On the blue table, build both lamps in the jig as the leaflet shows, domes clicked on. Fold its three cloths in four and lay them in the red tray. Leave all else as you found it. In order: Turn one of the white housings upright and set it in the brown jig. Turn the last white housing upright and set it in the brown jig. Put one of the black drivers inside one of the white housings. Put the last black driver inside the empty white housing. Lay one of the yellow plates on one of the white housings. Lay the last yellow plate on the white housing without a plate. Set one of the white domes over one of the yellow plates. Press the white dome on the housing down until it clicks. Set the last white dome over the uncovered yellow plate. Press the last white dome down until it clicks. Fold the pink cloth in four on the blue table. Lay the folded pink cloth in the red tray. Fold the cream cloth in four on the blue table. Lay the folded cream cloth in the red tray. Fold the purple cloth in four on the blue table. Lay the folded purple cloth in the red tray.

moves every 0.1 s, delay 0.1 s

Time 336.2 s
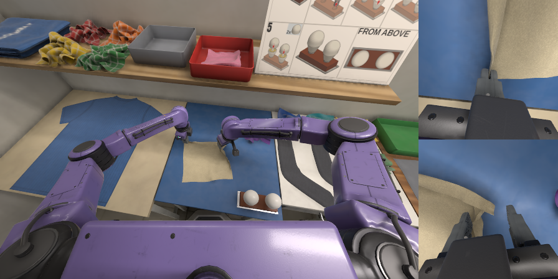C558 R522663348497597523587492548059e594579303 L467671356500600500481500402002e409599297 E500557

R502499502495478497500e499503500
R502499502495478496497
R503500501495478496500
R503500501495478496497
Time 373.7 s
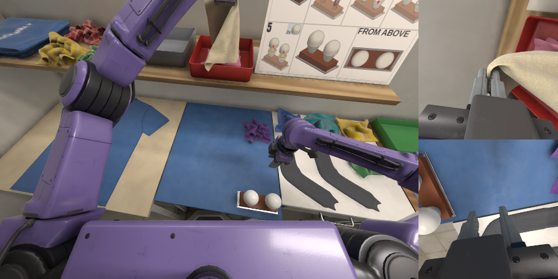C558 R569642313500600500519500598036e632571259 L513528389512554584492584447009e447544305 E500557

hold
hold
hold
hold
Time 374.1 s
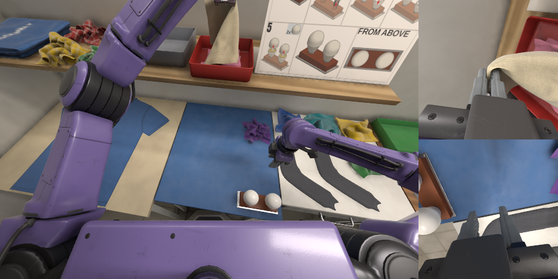C558 R569642313500600500519500598036e632571259 L513528389512553584493585447009e447544305 E500557

hold
hold
L499496498501500500500
L498491495502500500500
L497483491503500499500
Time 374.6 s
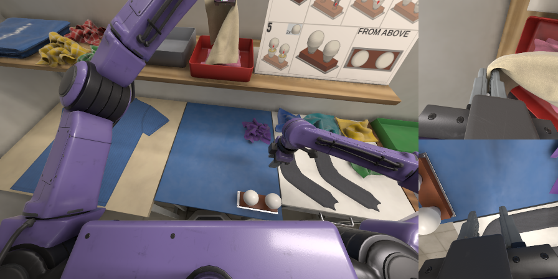C558 R569642313500600500519500598036e632571259 L513528389512553584493585448009e447544305 E500557

L497477488503500499500
L496472485504500499500e497491496
L495470482504500500500e497491496
L494470479504500500500e494491496
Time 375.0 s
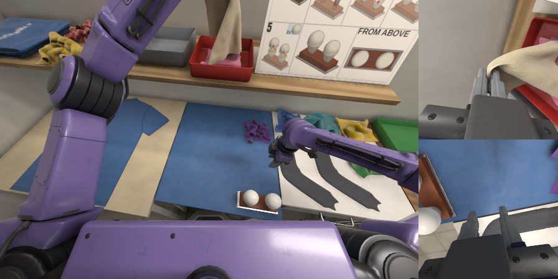C558 R569642313500600500519500598036e632571259 L512520385513549586493587451009e445541304 E500557

L493471477503500500500e493489495
L491472475503500499500e491489495
L490473474e491489495
L490476473e491489495
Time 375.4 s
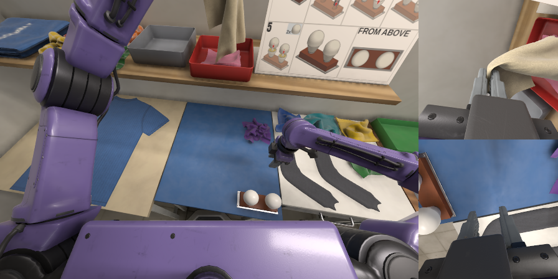C558 R569641313500600500519500598036e632571259 L509510376513546588494589455009e443538302 E500557

L489478472501499500500e490489494
L488484471500499500500e488491495
L486488469e485492495
L484492468498499500500e484494496
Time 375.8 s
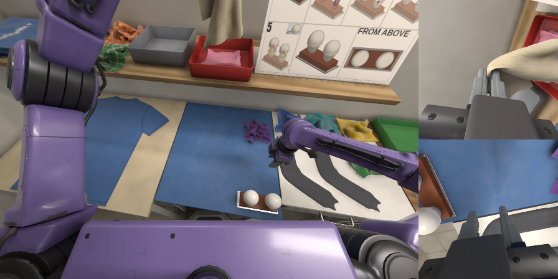C558 R569642313500600500519500598036e632571259 L505502365512545589494590456009e437534300 E500557

L483496467497499501500e483494495
L482497466497499501500e480490492
L483498466497499501500e475484486
L484499468497499500500
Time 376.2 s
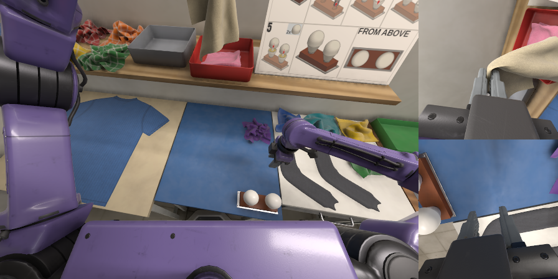C558 R569642313500600500519500598036e632571259 L499501353511547588494588454009e430531297 E500557

L486499472497499500500
L489499478497500500500
L492499485
L495500492
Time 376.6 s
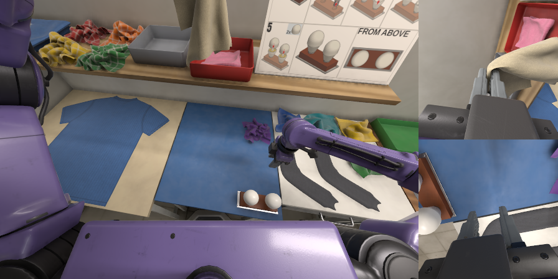C558 R569641313500600500519500598036e632571260 L495500345511549586495587451009e425527294 E500557

hold
hold
hold
hold
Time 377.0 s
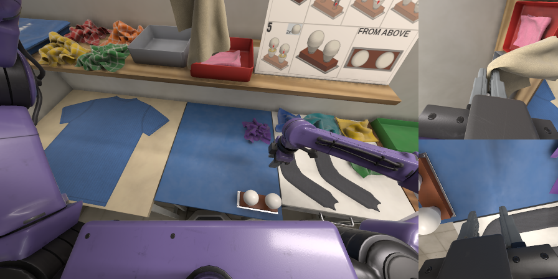C558 R569642313500600500519500598036e632571259 L494500344511550586494587451009e423526293 E500557

hold
hold
hold
hold
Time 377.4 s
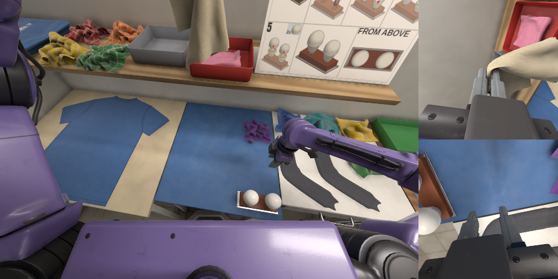C558 R569642313500600500519500598036e632571259 L494500344511550586494587451009e423526293 E500557

hold
hold
hold
hold
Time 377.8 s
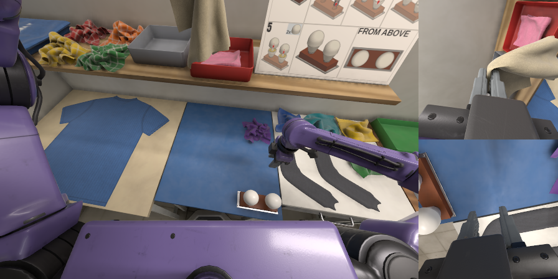C558 R569642313500600500519500598036e632571259 L494500344511550586494587451009e423526293 E500557

hold
hold
hold
hold
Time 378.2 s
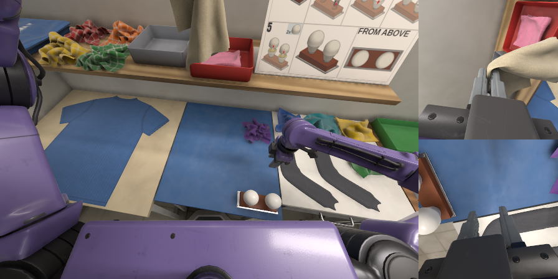C558 R569642313500600500519500598036e632571259 L494500344511550586494587451009e423526293 E500557

hold
hold
hold
hold
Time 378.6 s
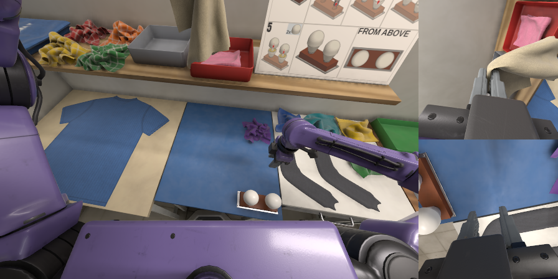C558 R569642313500600500519500598036e632571259 L494500344511550586494587451009e423526293 E500557

hold
hold
hold
hold
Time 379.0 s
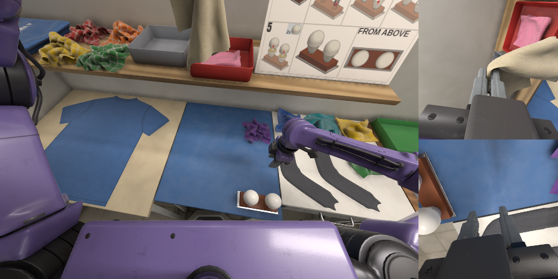C558 R569642313500600500519500598036e632571259 L494500344511550586494587451009e423526293 E500557

hold
hold
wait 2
L500500499499499500500
L498503496498499500500
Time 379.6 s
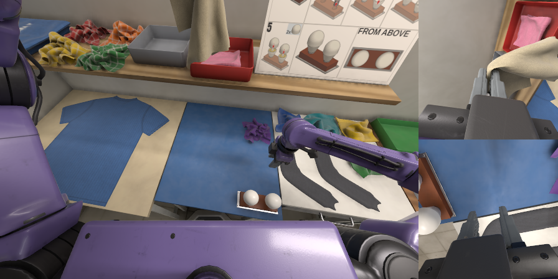C558 R569642313500600500519500598036e632571259 L494500344511550586494587451009e423526293 E500557

L496508492496500501500
L492514485492500501500
L488519480489500501500e486497493
L485524474486500502500
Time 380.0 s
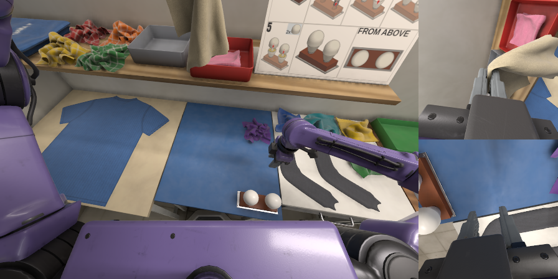C558 R569642313500600500519500598036e632571259 L493503341510553584494585447009e421526292 E500557

L484527471485500502500
L484531471484500502500
L486534472483500502500
L490538476483501502500e483502493
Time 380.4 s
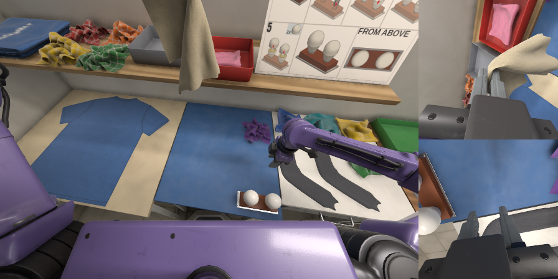C558 R569642313500600500519500598036e632571259 L487514331509569572492573432009e412524286 E500557

L494541480484501503500e487506498
L498545484484502503500e490510503
L500548487484502503500e491511504
L501548487484502502500e492513506
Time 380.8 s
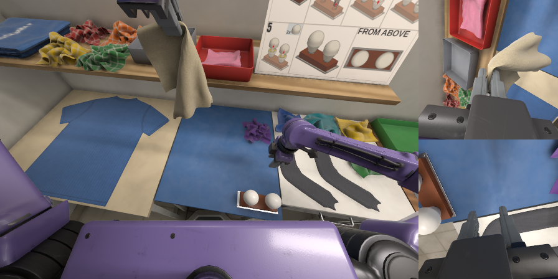C558 R569642313500600500519500598036e632571259 L485528324508581558489558419009e408526286 E500557

L501548487485502502500e493514508
L502548487485502502500e494515509
L502549487485502502500e495516510
L502549488485502502500e496517510
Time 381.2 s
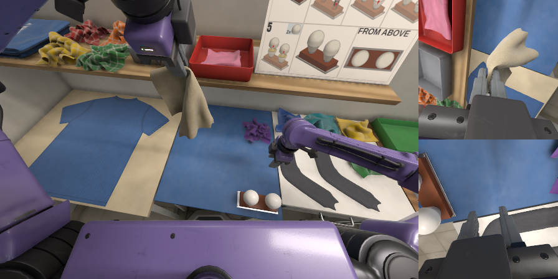C558 R569642313500600500519500598036e632571259 L486545319507591542486542411009e406532289 E500557

L503548487486502502500e498518511
L505546487487502502500e500518511
L507546486489501502500e502518512
L510545486490501502500e505518513
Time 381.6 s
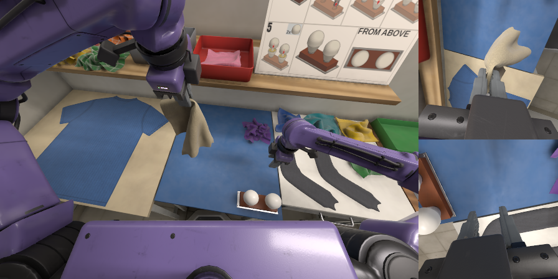C558 R569642313500600500519500598036e632571259 L487560315505596528483528406009e405537292 E500557

L512545486492500502500e507518514
L513544486492500502500e509518514
L513544486493500501500e509520514
L513544486493500501500e510521514
